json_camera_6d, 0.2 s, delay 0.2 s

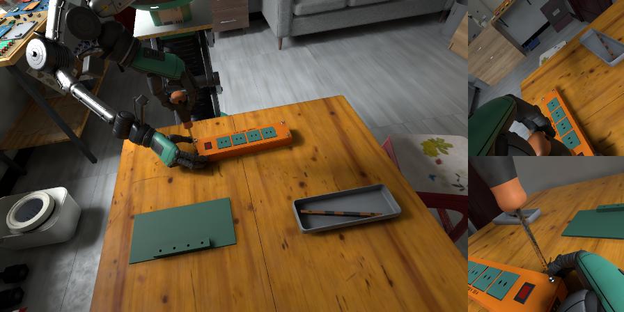R -105 -18 725, 81 4 58, 40 69 -61, 68, tips 15 7 124, 24 92 125, 6 90 125, -10 43 56, -22 42 51. L -123 -118 551, 13 60 79, -98 21 -1, 24, tips 14 -27 124, 23 -65 125, 6 -67 126, -10 -43 56, -21 -38 54. Base. Camera 1237, -10 -64 -77
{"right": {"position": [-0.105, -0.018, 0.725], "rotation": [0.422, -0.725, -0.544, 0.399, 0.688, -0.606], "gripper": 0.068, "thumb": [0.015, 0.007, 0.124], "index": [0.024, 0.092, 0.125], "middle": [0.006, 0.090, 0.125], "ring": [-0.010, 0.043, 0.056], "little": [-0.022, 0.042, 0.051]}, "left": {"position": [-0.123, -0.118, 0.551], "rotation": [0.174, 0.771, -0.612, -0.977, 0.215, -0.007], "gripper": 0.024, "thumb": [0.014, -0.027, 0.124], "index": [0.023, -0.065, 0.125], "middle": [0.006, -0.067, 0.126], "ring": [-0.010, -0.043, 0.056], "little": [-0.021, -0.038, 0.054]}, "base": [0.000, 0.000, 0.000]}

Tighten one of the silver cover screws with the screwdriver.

{"right": {"position": [-0.105, -0.018, 0.725], "rotation": [0.422, -0.726, -0.542, 0.404, 0.686, -0.605], "gripper": 0.054, "thumb": [0.015, 0.036, 0.121], "index": [0.023, 0.076, 0.125], "middle": [0.006, 0.075, 0.123], "ring": [-0.010, 0.043, 0.056], "little": [-0.021, 0.042, 0.051]}, "left": {"position": [-0.122, -0.119, 0.551], "rotation": [0.296, 0.741, -0.602, -0.948, 0.307, -0.088], "gripper": 0.009, "thumb": [0.017, -0.054, 0.115], "index": [0.022, -0.054, 0.121], "middle": [0.006, -0.052, 0.120], "ring": [-0.011, -0.043, 0.055], "little": [-0.020, -0.038, 0.054]}, "base": [0.000, 0.000, 0.000]}
